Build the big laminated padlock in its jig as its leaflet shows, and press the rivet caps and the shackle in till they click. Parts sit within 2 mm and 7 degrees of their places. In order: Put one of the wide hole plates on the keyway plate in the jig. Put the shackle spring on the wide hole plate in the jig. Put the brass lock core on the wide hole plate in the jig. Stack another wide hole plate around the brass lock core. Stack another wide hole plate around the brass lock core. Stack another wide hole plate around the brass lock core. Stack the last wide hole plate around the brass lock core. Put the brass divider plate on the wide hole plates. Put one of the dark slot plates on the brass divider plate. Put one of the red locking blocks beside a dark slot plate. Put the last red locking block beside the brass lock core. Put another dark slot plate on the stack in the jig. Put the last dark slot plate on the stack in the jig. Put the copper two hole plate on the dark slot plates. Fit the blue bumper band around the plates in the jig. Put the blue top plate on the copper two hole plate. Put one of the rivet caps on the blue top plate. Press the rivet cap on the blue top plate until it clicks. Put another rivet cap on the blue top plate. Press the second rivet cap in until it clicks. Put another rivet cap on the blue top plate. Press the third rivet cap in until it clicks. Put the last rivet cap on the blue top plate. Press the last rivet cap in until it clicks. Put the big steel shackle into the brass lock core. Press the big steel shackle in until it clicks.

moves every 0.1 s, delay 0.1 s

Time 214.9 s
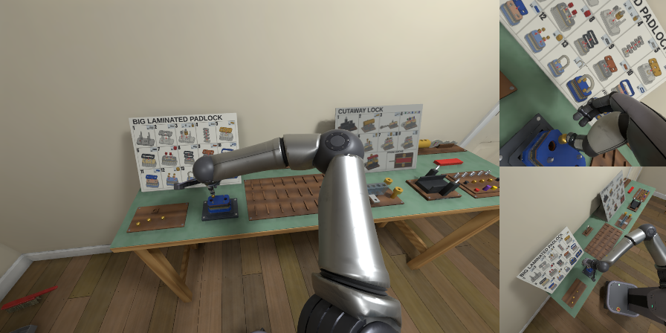C540 R471618349499600500487500599018t512524604i520555605m505556605r492534555e546552313 E468540

R485495495t501503500i499498500m500498500r500500499
R469494488500498499500t501506499i499496499m500497499r500500497
R454495482500496500500t502507498m500496499
R444502477500493500500t500498500i500501500m500501500r500500501e453499501
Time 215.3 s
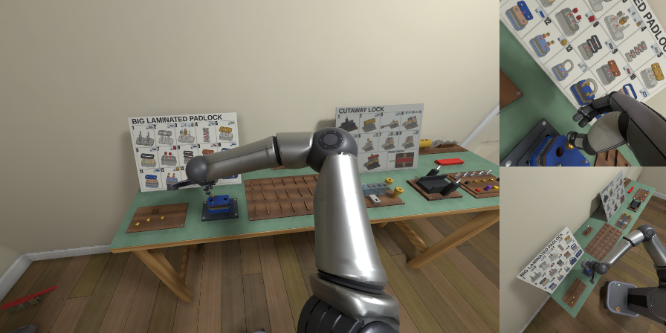C541 R462617345500600500484500599009t513530603i519551604m505553604r492534553e539550312 E468540

R440510475500492500500t500495501m500502501e448505500
R439517475500492500500e446510499
R439521475500492501500e446514497
R441522475500492501500e447515494
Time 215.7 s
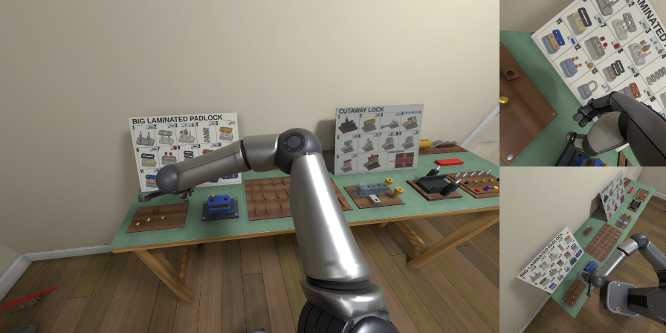C541 R445622338501600500477500597017t513524604i520554605m505555605r492534555e522552311 E468540

R444522476501493501500e450517492
R453519479501495500500e457517491
R464515484500496500500
R477509489
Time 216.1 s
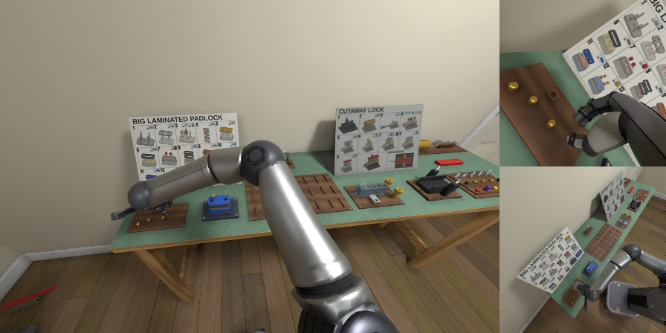C541 R430628331501600500471500596018t513524604i520554605m505555605r492534555e508557308 E468540

R488504494500499501500
hold
R499500499
hold
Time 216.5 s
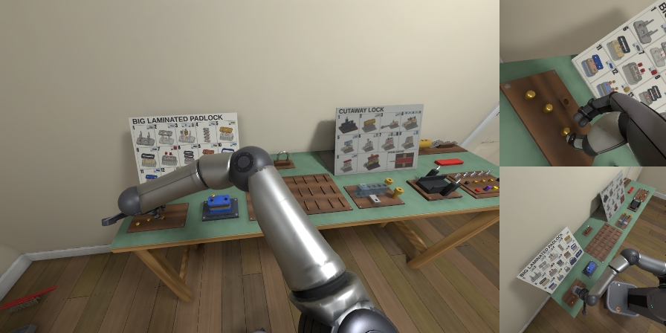C541 R427629330500600500470500595018t513524604i520554605m505555605r492534555e505559308 E468540

hold
hold
hold
R501499499
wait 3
R500506499
R500512499
